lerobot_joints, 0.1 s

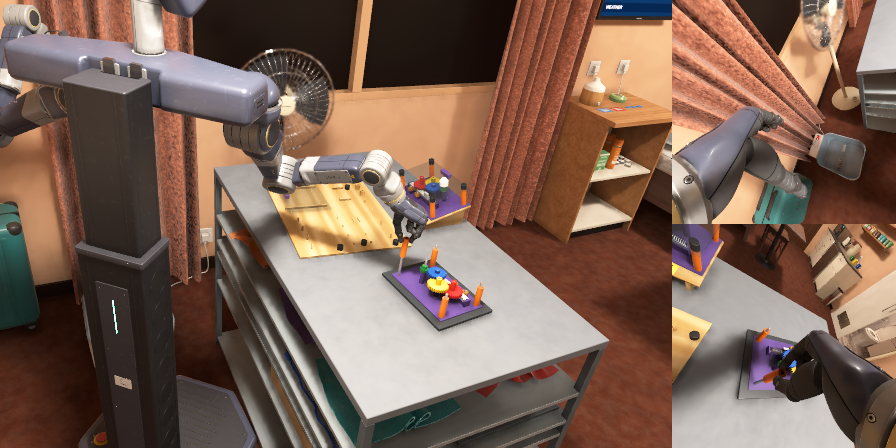R joints 5 46 81 110 -28 -80 -34, 273 -573 137, 0 0 -100, 38 -92 0, 3, tips 15 34 124, 16 59 125, 6 45 62, -10 42 56, -22 41 51. L joints 93 67 -43 99 75 -100 -10, 367 495 325, 0 0 -100, -100 0 0, 96, tips 15 12 123, 21 -106 124, 4 -106 125, -13 -107 122, -28 -104 102. Torso joints 660. Base. Camera -1013 -669 924, 84 19 -52, 28 -96 10
{"right_j1.pos": 5.1, "right_j2.pos": 45.8, "right_j3.pos": 80.8, "right_j4.pos": 109.9, "right_j5.pos": -27.7, "right_j6.pos": -79.7, "right_j7.pos": -34.3, "right_grip.pos": 4, "right_thumb_x.pos": 15.4, "right_thumb_y.pos": 33.7, "right_thumb_z.pos": 123.7, "right_index_x.pos": 15.6, "right_index_y.pos": 59.4, "right_index_z.pos": 125.3, "right_middle_x.pos": 6.3, "right_middle_y.pos": 44.9, "right_middle_z.pos": 62.4, "right_ring_x.pos": -9.7, "right_ring_y.pos": 42.3, "right_ring_z.pos": 56.5, "right_little_x.pos": -21.8, "right_little_y.pos": 41.1, "right_little_z.pos": 51.2, "left_j1.pos": 92.8, "left_j2.pos": 67.0, "left_j3.pos": -43.1, "left_j4.pos": 99.4, "left_j5.pos": 74.7, "left_j6.pos": -100.4, "left_j7.pos": -9.6, "left_grip.pos": 100, "left_thumb_x.pos": 15.0, "left_thumb_y.pos": 12.0, "left_thumb_z.pos": 123.1, "left_index_x.pos": 21.1, "left_index_y.pos": -105.7, "left_index_z.pos": 124.2, "left_middle_x.pos": 4.0, "left_middle_y.pos": -106.2, "left_middle_z.pos": 125.3, "left_ring_x.pos": -12.5, "left_ring_y.pos": -106.9, "left_ring_z.pos": 121.5, "left_little_x.pos": -28.1, "left_little_y.pos": -104.4, "left_little_z.pos": 102.2, "t1.pos": 659.9, "forward.pos": 0.0, "left.pos": 0.0, "turn_left.pos": 0.0}

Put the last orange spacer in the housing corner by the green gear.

{"right_j1.pos": 3.5, "right_j2.pos": 43.7, "right_j3.pos": 83.5, "right_j4.pos": 108.4, "right_j5.pos": -25.5, "right_j6.pos": -76.8, "right_j7.pos": -33.7, "right_grip.pos": 0, "right_thumb_x.pos": 15.6, "right_thumb_y.pos": 40.2, "right_thumb_z.pos": 122.0, "right_index_x.pos": 16.6, "right_index_y.pos": 52.4, "right_index_z.pos": 123.3, "right_middle_x.pos": 6.3, "right_middle_y.pos": 44.9, "right_middle_z.pos": 62.3, "right_ring_x.pos": -9.9, "right_ring_y.pos": 42.0, "right_ring_z.pos": 56.7, "right_little_x.pos": -21.2, "right_little_y.pos": 40.3, "right_little_z.pos": 51.8, "left_j1.pos": 92.8, "left_j2.pos": 66.9, "left_j3.pos": -43.2, "left_j4.pos": 99.4, "left_j5.pos": 74.7, "left_j6.pos": -100.3, "left_j7.pos": -9.6, "left_grip.pos": 100, "left_thumb_x.pos": 15.0, "left_thumb_y.pos": 12.0, "left_thumb_z.pos": 123.1, "left_index_x.pos": 21.1, "left_index_y.pos": -105.7, "left_index_z.pos": 124.2, "left_middle_x.pos": 4.0, "left_middle_y.pos": -106.2, "left_middle_z.pos": 125.3, "left_ring_x.pos": -12.5, "left_ring_y.pos": -106.9, "left_ring_z.pos": 121.5, "left_little_x.pos": -28.1, "left_little_y.pos": -104.4, "left_little_z.pos": 102.2, "t1.pos": 660.3, "forward.pos": 0.0, "left.pos": 0.0, "turn_left.pos": 0.0}
